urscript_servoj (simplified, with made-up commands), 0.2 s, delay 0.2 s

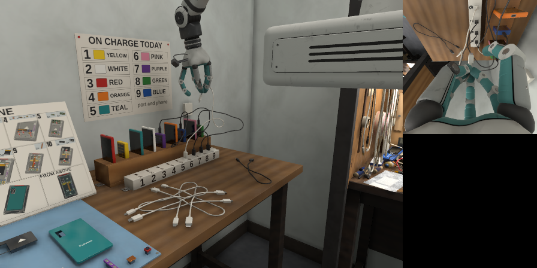R joints 13 42 86 -16 53 54, 639 -190 286, -5 -21 -98, 54 -83 15, 0, tips 0 -6 145, 48 -16 147, 5 4 144, -5 9 146, -9 -1 147. Torso joints 851. Base. Camera -31 560 354, 65 -72 -23, -74 -67 -1
servoj([0.2279, 0.7338, 1.5072, -0.2788, 0.9230, 0.9453])
rq_move(255)
set_thumb([0.000, -0.006, 0.145])
set_index([0.048, -0.016, 0.147])
set_middle([0.005, 0.004, 0.144])
set_ring([-0.005, 0.009, 0.146])
set_little([-0.009, -0.001, 0.147])
set_torso([0.851])
set_base([0.000, 0.000, 0.0000])

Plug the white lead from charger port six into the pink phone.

servoj([0.2315, 1.0053, 1.0883, -0.3190, 1.0478, 1.1734])
set_thumb([0.000, 0.009, 0.134])
set_index([0.049, -0.016, 0.147])
set_middle([-0.003, -0.004, 0.137])
set_ring([0.002, -0.003, 0.139])
set_little([0.004, 0.001, 0.140])
set_base([0.000, 0.000, 0.0002])
